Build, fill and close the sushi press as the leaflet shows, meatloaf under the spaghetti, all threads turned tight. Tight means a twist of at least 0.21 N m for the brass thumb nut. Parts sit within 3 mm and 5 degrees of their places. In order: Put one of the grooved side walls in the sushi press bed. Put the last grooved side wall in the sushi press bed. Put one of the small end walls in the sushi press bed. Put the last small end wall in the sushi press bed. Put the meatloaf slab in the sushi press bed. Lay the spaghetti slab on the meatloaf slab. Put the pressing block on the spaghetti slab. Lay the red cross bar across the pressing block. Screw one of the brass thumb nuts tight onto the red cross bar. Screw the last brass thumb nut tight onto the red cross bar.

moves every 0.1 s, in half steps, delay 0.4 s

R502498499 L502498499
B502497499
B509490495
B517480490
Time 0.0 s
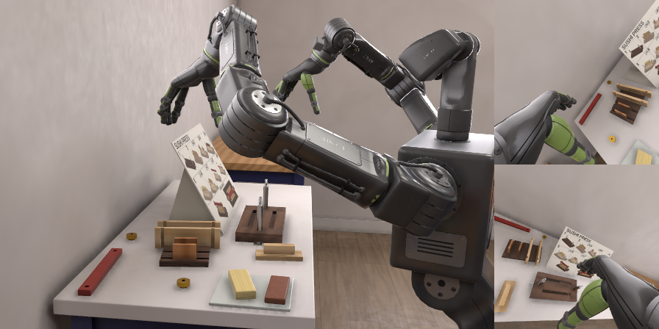C512 R532541618500600500410500544096t515488623i521606624m504606625r487607622l472604602e611527643 L472541542501600499589499455096t515512623i521394624m504394625r487393622l472396602e503530464

R500502510 L500500510 B525470485
B531462482
B536456479
B538453478
B540451477
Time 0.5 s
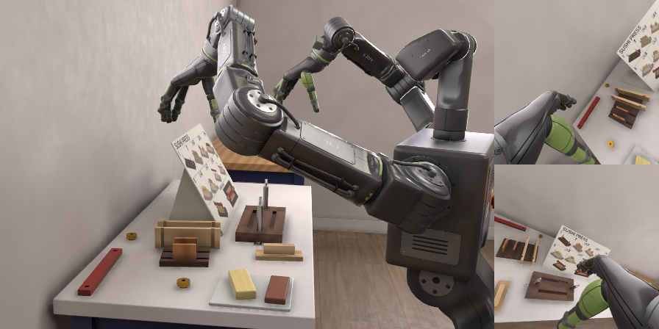C512 R532540625500600501411500546096t515488623i521606624m504606625r487607622l472604602e612527649 L471540550501600500588500453096t515512623i521394624m504394625r487393622l472396602e501530472

B538453478
B535457479
B531463482
B525470485
B518478489
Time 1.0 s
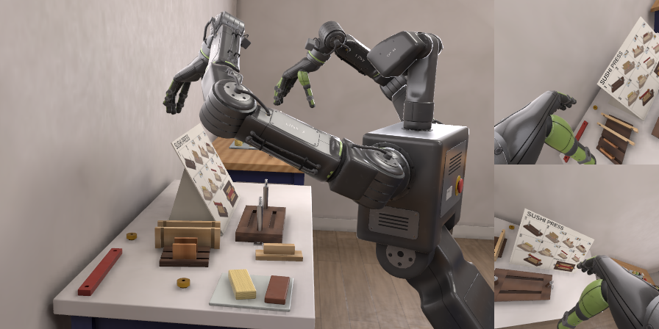C512 R534541664501600500415501553096t515488623i521606624m504606625r487607622l472604602e616527678 L467541595501600499584499446096t515512623i521394624m504394625r487393622l472396602e491530510

B509489495
hold
hold
hold
hold
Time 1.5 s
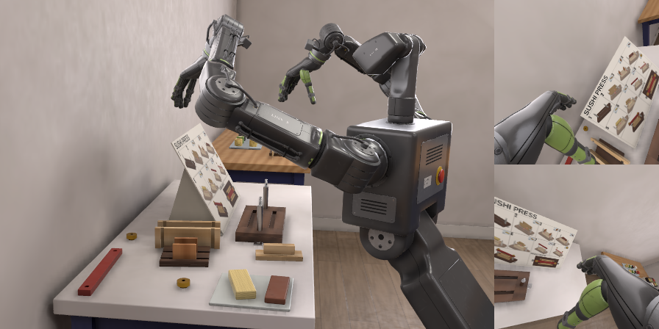C512 R539541690500600499419501558096t515488623i521606624m504606625r487607622l472604602e621527701 L468541625500600499581499441096t515512623i521394624m504394625r487393622l472396602e486530541

hold
hold
hold
hold
hold
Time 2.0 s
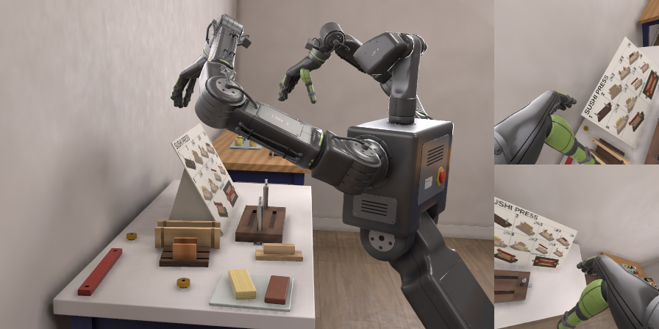C512 R538541689501600500419500558096t515488623i521606624m504606625r487607622l472604602e621527702 L468541623501600499581499441096t515512623i521394624m504394625r487393622l472396602e486530542

hold
hold
Li501500500r500508501l500501501
Li502500500m501500500r500538496l502520507
Li502500500m502500500r502563471l505552498
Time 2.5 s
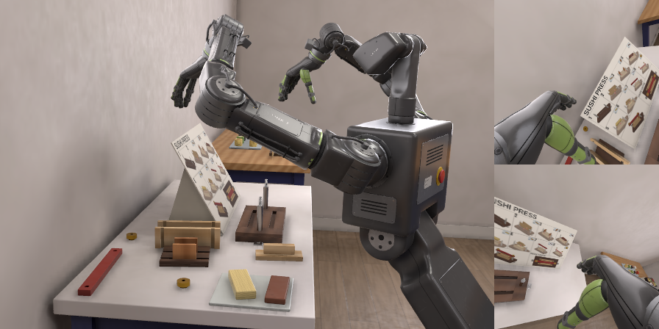C512 R538541689501600500419501558096t515488623i521606624m504606625r487607622l472604602e621527702 L468541624501600499581499441096t515512623i521394624m504394625r487393622l472396602e486530543

Lr502553450l507562471
Lr502525452l505540452
Lr501504474l502513464
Ll500500483
Lr500500498
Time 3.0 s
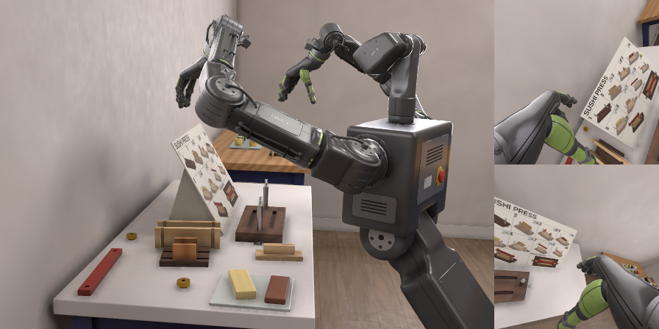C512 R538541689501600500419501558096t515488623i521606624m504606625r487607622l472604602e621527702 L467541624501600499581499441096t515512623i523395624m505394625r488448605l475436607e486530543

R513496501 L501506494500502500500t500489501i501515501m500512500r500500498l500499497
R534490508 L498522487500506500500t500488501
R563496515 L495550479500518500500t500486501i500512500m500512500
R591518520 L492586471500538500500t500488500i500511500m500512500
R608536523 L490610468500550500500t500488500i500512500m500512500
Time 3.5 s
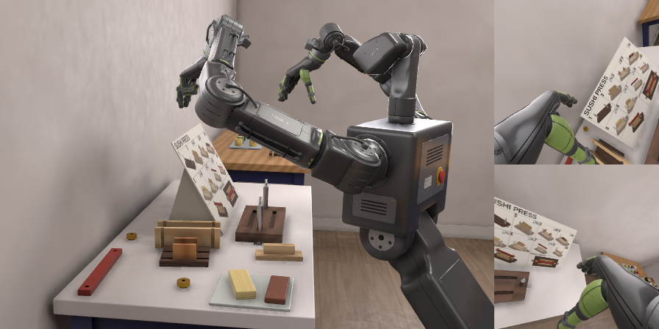C512 R538541689501600500419501558096t515488623i521606624m504606625r487607622l472604602e621527702 L468541624500600499581499441096t515512623i523395624m506394625r490460567l478462561e486530543

R611540524 L489616466500554500500t500488500i500512500m500512500e492582428
R603536524 L489616466500556500500t500489500i500512500m500512500e501572431
R592532522 L489618466502556499500t500490500i500505500m500511500e508566437
R572530516 L490618468502554499500t500492500i500504500m500505500
R546530510 L491620472500554500500t500498500i500502500m500504500
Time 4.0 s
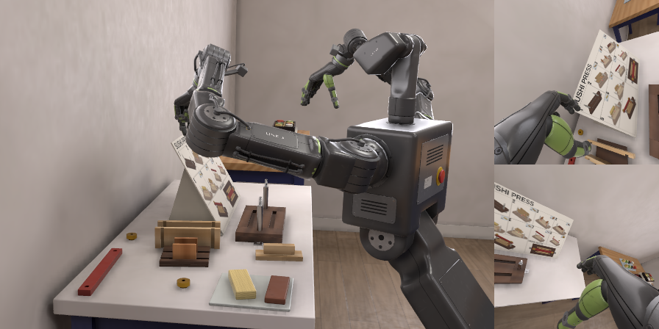C512 R560546694500600500419500558096t515488623i521606624m504606625r487607622l472604602e638536704 L465562618500600499560499420058t515491624i524419626m506416625r490460566l478461560e482544531

R524524503 L493614478500546500500t500501500i500501500m500501500
L494600485501528502500t500495499i500504499m500504499r500500499l501500499
R502500499 L497582492501514502500t500499500i500501500m501500500r500499500l501500500
L501560497t500495499i500503499m500503499r500500499l501500499
L501538497t500501500i500498500m500499500r500500501l500500501
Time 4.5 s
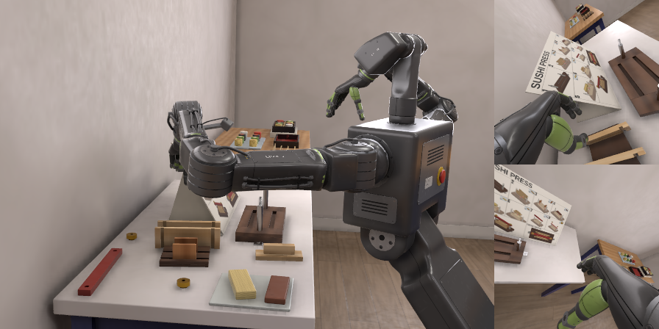C512 R580555699500600500419500558096t515488623i521606624m504606625r487607622l472604602e657551701 L463595610501600499512499401036t515479625i524428626m506428625r490460566l478461560e483562516

hold
L503500498
hold
Ll500500499
hold
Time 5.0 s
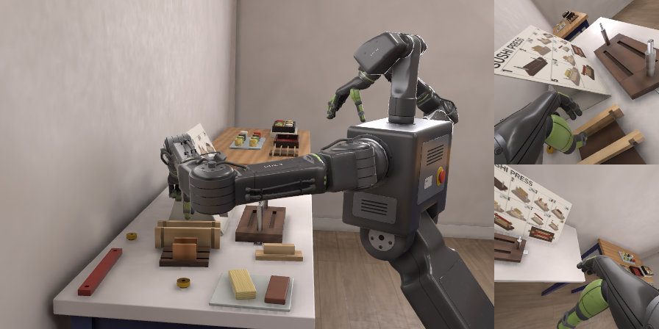C512 R580556699501600500419501558096t515488623i521606624m504606625r487607622l472604602e658553701 L462612608500600500503500400032t515476624i524430625m506430625r490460566l479461560e484570513

hold
R503496498 L501496497
hold
L502496499
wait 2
L505510497499502498500t500496500i500504500m500504500
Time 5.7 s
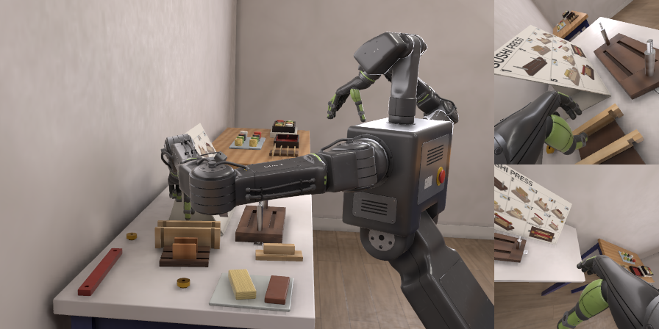C512 R580555699501600500419501558096t515488623i521606624m504606625r487607622l472604602e658552701 L462612608500600500503500400034t515478624i524428625m506429625r490460566l478461559e484570513

L507524495
L505530497499502498500t500496500i500504500m500504500
L502526499t500497500i500504500m500504500
L502518499t500497500i500504500m500504500
L501508497t500497500i500504500m500504500
Lt500497500i500504500m500504500
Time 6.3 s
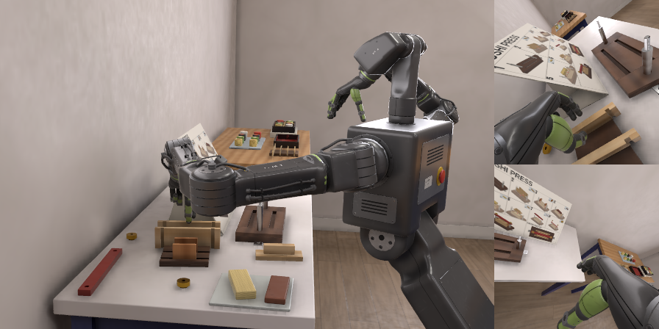C512 R580555699501600500419501558096t515488623i521606624m504606625r487607622l472604602e658552701 L463616608501600499502499400028t515474624i524432625m506432625r490460566l478461559e484571513

Lt500496500i500504500m500504500
Li500504500m500504500
Lt500502500i500504500m500504500
Li500504500m500504500
Li500504500m500504500
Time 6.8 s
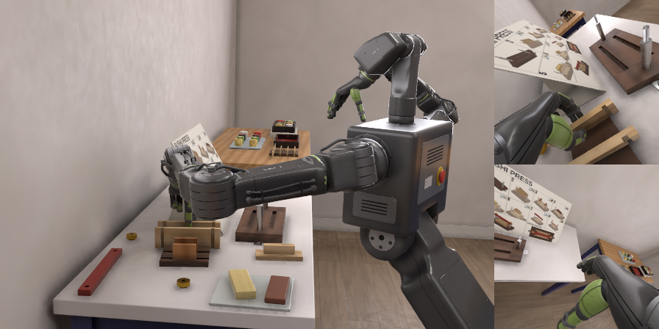C512 R580555699501600500419501558096t515488623i521606624m504606625r487607622l472604602e658552701 L463619608501600499502499400017t515470624i524438625m506438625r490460566l478461559e484572513

Li500505500m500505500
Li500505500m500505500
Li500505500m500505500
Lt500493499i499501499m500501499r500500499
L502498499t501487497i499502498m500502498r500500497l501500498
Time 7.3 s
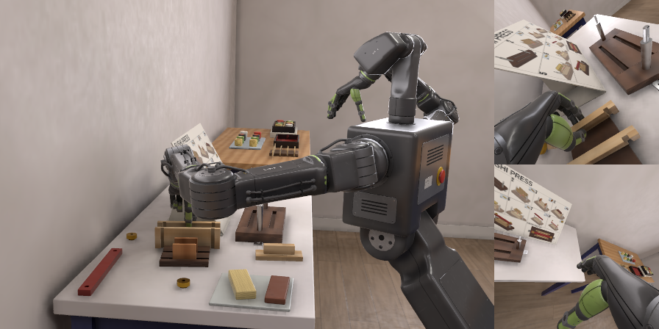C512 R580555699501600500419501558096t515488623i521606624m504606625r487607622l472604602e658552701 L463619608501600499502499400012t515471624i524444625m506444625r490460566l478461559e484572513

Lt501482496i498504498m500503497
Lt501486496i498506498m499506497r500500497l501499497
Lt501487496i498508497m499508496r500500497
Li498509497m499509496r500500497l501500498
L502494499r500500497l500500498
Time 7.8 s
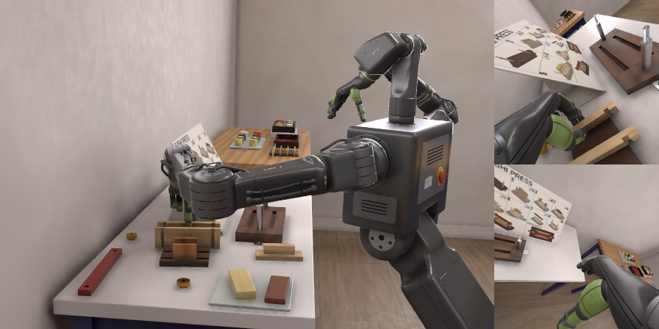C512 R580555699501600500419501558096t515488623i521606624m504606625r487607622l472604602e658552701 L463619608501600499502499400009t515469624i524446625m506446625r490460565l479461558e484572513

L503470498e499484498
L509446499500496500500t501486496i499507497m500507496r500499497l500500498e499476496
L536438502501480502500e504476488
L564444509499462503500r500499497l500499498e504474488
R503498498 L575466521498450501500
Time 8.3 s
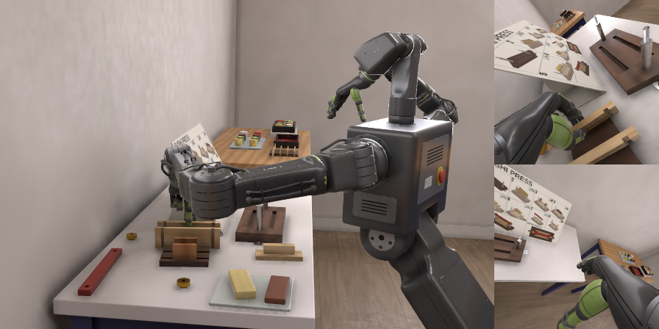C512 R580555699501600500419501558096t515488623i521606624m504606625r487607622l472604602e658552701 L463618608501600499502499400008t515469624i523447626m506447625r490460560l479460555e484572513

L572488531498444501500
L564496544500442500500r499499499l500499499
L558496553501440502500
L551496557499440503500
L549496561498440501500
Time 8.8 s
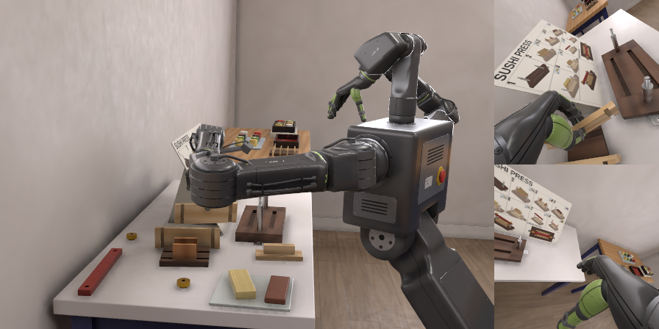C512 R581555699501600500419500558096t515488623i521606624m504606625r487607622l472604602e659552701 L476606611500600498531498405008t515469624i524447625m506447625r490459557l478459552e484566512

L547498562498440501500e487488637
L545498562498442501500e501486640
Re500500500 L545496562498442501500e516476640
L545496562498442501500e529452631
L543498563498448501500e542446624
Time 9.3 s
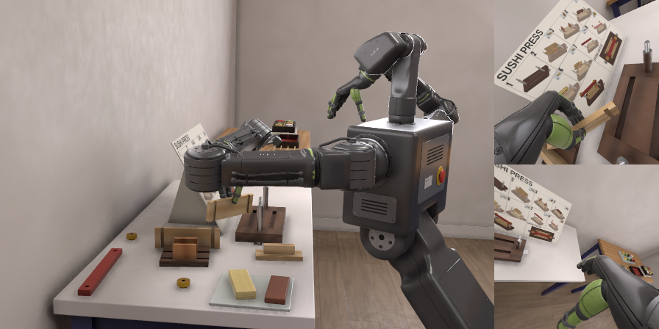C512 R580555699501600500419501558096t515488623i521606624m504606625r487607622l472604602e659552701 L491606626499600497576498435008t515469624i524447625m506447625r490458556l478458551e478565537

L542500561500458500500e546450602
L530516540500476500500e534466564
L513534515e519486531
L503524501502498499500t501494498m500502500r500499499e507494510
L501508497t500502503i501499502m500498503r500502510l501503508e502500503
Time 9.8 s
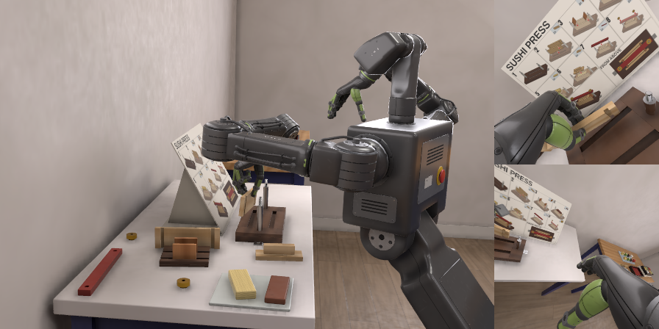C512 R581555699500600500419500558096t515488623i521606624m504606625r487607622l472604602e658552701 L503606643500600495598499481008t515469624i524447625m506447625r490458556l478458551e485556573

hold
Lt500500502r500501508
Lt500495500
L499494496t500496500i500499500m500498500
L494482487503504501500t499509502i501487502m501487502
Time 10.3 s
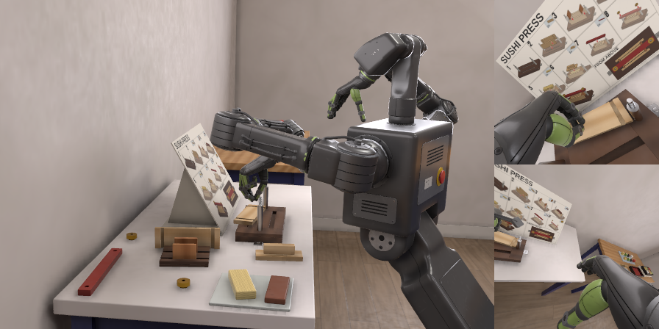C512 R580555699501600500419501558096t515488623i521606624m504606625r487607622l472604602e658552701 L506611647500600495599499489000t515461624i524450625m506451624r490460561l479461555e490551582

L489480476504510499500t499527501i502471502m501475502
L480504463506520498500t500534499i502467500m500467500
L477528460509526499500t500527498i499474498m499477499
L486538473m499484498
L498532489502504499500t500506499i498494499m500493499
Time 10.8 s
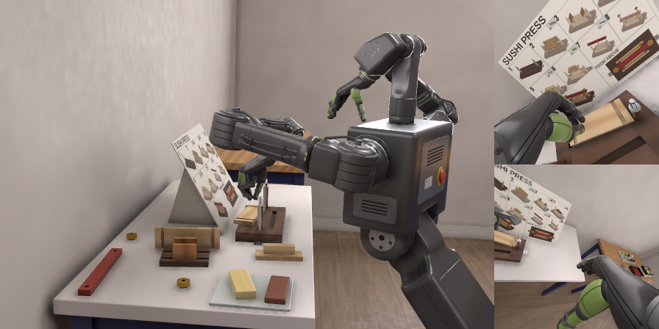C512 R581555699500600500419501558096t515488623i521606624m504606625r487607622l472604602e658553701 L505609646500600496599499487008t515464626i525442627m506442626r490460566l479461559e489551581

L501518497
hold
hold
hold
hold
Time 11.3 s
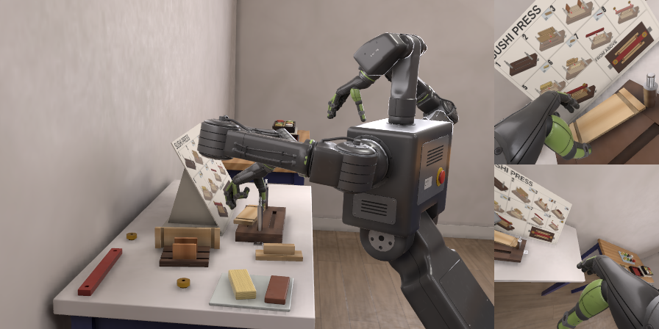C512 R580555699501600500419501558096t515488623i521606624m504606625r487607622l472604602e658553701 L501616640501600500596499474071t515496624i524410626m506410625r490460566l479461559e483555569

hold
hold
L499498498
hold
hold
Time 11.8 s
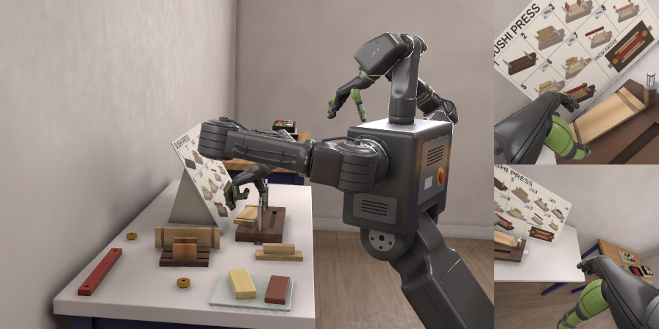C512 R580555699501600500419501558096t515488623i521606624m504606625r487607622l472604602e658553701 L501616640501600500597499474072t515497624i524410626m506410625r490460566l479461559e483555569

hold
L502506492501502502500
L502514489
L502520492
L501520494e499508503
L501518497e502506506
L502514499e502506506
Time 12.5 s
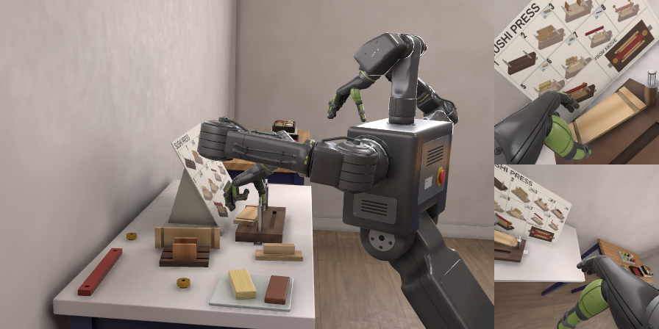C512 R581555699501600500419501558096t515488623i521606624m504606625r487607622l472604602e658553701 L501617639501600500596499473072t515497624i524410626m506410625r490460566l479461559e483555569

L501510497e501506502
L501506497
hold
hold
hold
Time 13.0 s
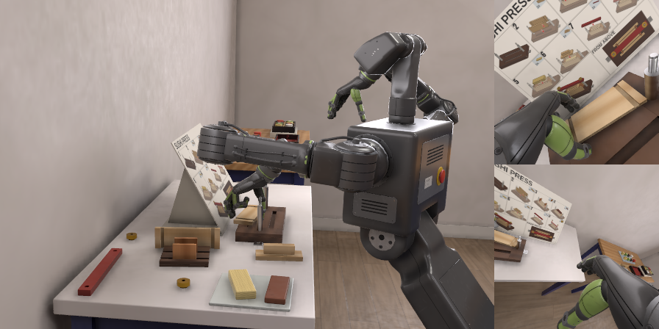C512 R580555699501600500419501558096t515488623i521606624m504606625r487607622l472604602e658552701 L501622639501600500596500473072t515497624i524410626m506410625r490460566l479461559e483558569

hold
Lt500493500i500503500m500505500
hold
Lt500494500i500503500m500505500
Lt500495500i500504500m500505500
Lt500495500m500505500
Li500504500m500505500
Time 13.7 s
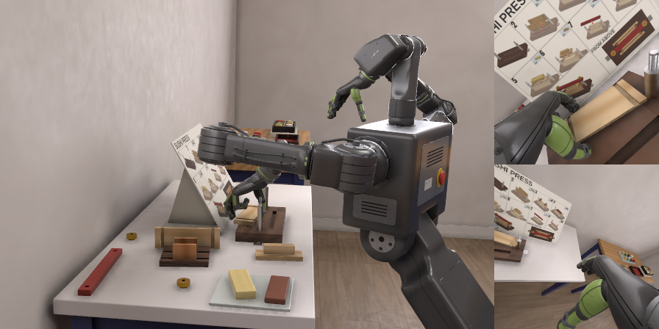C512 R580555699501600500419501558096t515488623i521606624m504606625r487607622l472604602e658553701 L501623639501600500596500473070t515495624i524411626m506411625r490460566l479461559e483558569

Lt500496500i500504500m500505500
Lt500501500i500504500m500500499
Li500504500m500499500
Lt500499500i500500499m500501500
Lt500491500i500502500m500505500r500500499
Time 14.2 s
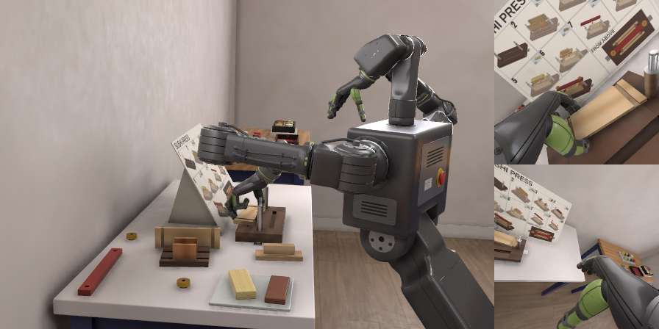C512 R580555699501600500419501558096t515488623i521606624m504606625r487607622l472604602e658553701 L501623639501600500596500473055t515487624i524416626m506418625r490460566l479461559e483558569

Lt501484499i500505500m500508499r500500497l501500498
Lt501481497i499508499m500509498
Lr500500497l501500497
Li499510499m500511498r500500497
Ll501500497
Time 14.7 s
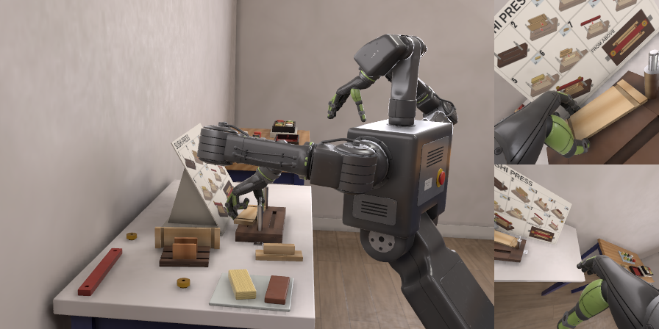C512 R580555699501600500419501558096t515488623i521606624m504606625r487607622l472604602e658553701 L501623639501600500596500473053t515487624i524419625m506420626r490460565l479461559e483558569

Lr500500497
hold
Lt501481497i500508499r500499497l500499498
L501494497
L499488496
L500478493i499508499r500499498l500499499
L500466490
L500448486
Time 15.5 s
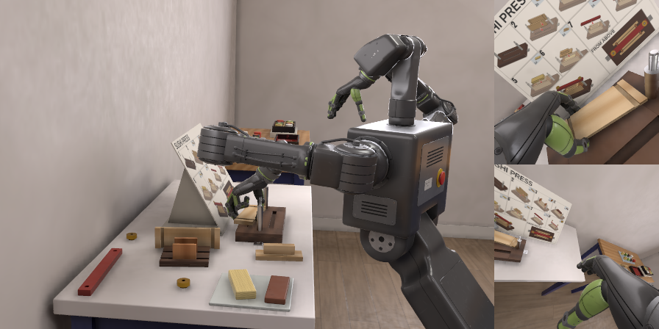C512 R580555699501600500419501558096t515488623i521606624m504606625r487607622l472604602e658553701 L501623639501600500596500473051t515486624i524420625m507421625r490460559l479461554e483558569

L499430484r499499499l500499499
L500418486e502450482
L500410490
L501416487499496496500
L501436477497490485500e505464479
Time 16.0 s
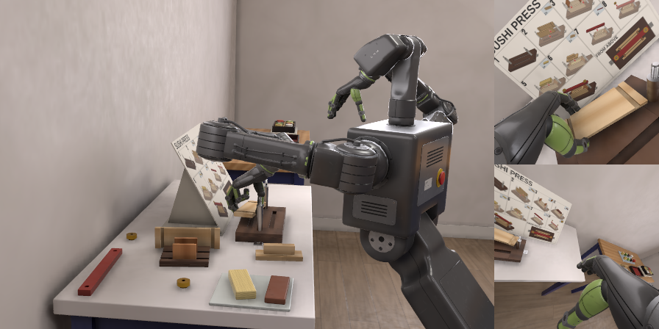C512 R580555699501600500419501558096t515488623i521606624m504606625r487607622l472604602e658553701 L501616637500600500596500473051t515486624i524420625m507421625r490459557l479459552e483555567

L502446472496482476500e506458474
R499496496 L501450470496474466500e504470473
L500454468497468461500e500484471
L499456470497468461500e502480467
L499454470499470460500e503478462
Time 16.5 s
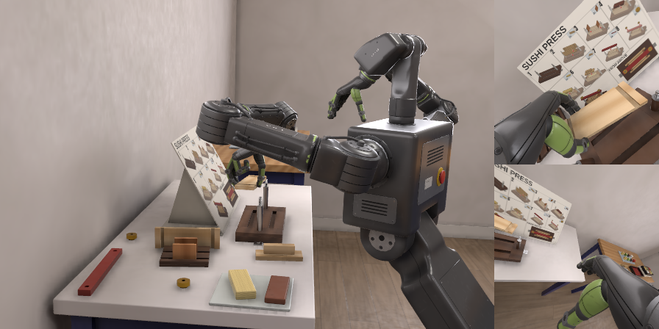C512 R581555699500600500419501558096t515488623i521606624m504606625r487607622l472604602e658553701 L501595634505600499597495477051t515486624i524420625m507421625r490458556l478458551e483543561

L500454468503468459500
L502456467506468459500
L502456467509468460500
L502458467510470464500
L503462469511474466500
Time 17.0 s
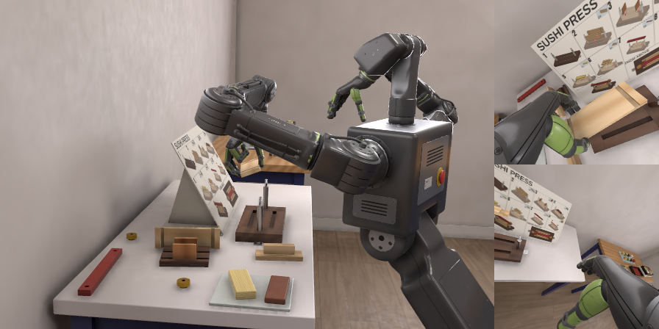C512 R580555699501600500419501558096t515488623i521606624m504606625r487607622l472604602e658553701 L502582626539592502592461504051t515486624i524420625m507421625r490458556l478458551e484536552

L504464471510480472500
L504464473506484481500
L503472479505492489500
L502486489
L502496496500500500500
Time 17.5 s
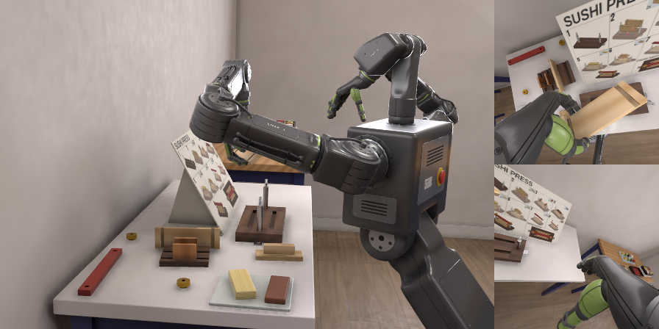C512 R580555699501600500419501558096t515488623i521606624m504606625r487607622l472604602e658553701 L504571619565572524568430524051t515486624i524420625m507421625r490458556l478458551e482539539

hold
hold
hold
hold
Rr500499500
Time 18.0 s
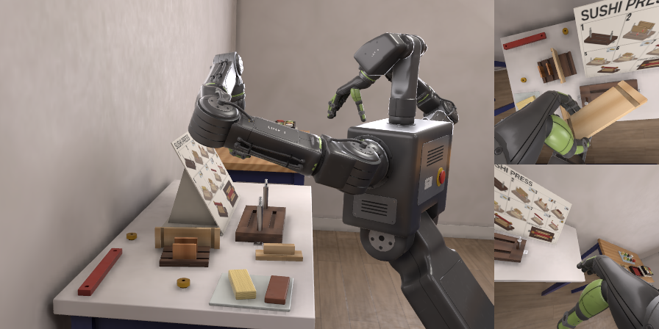C512 R580555699501600500419501558096t515488623i521606624m504606625r487607622l472604602e658553701 L504565615570564531559423526051t515486624i524420625m507421625r490458556l478458551e483539534

Ri501500500m501500500r500480501l501492504
Ri502500500m502500500r501448487l503463506
Ri502500500r502438457l507439486
Rr502459447l506447460
Rl504474456
Rr501499488l500497474
Rr500500498l500500492
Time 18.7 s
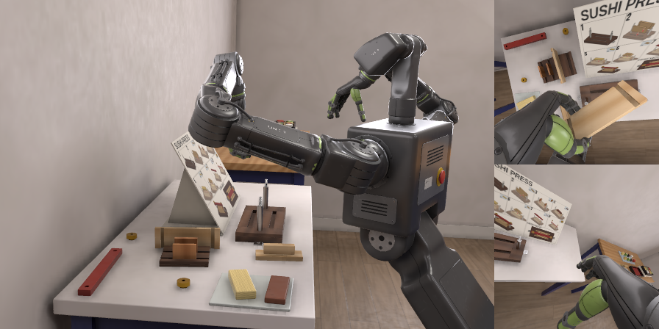C512 R580555699501600500419501558096t515488623i522605624m505606625r488581621l473591608e658553701 L504565615570565531559424526051t515486624i524420625m507421625r490458556l478458551e483539534

R498498494t500505501i500493501m500494500r500500497l501501495
R480494475501496502500t500512501i500485501m500488500 Lt502481497r500499500
R457490452503490505500t500513501i501486501m500488500
R440486434508478512500t500513500i501489500m500488500l500500499
R434484424511468519500t500512500i500489500m500488500
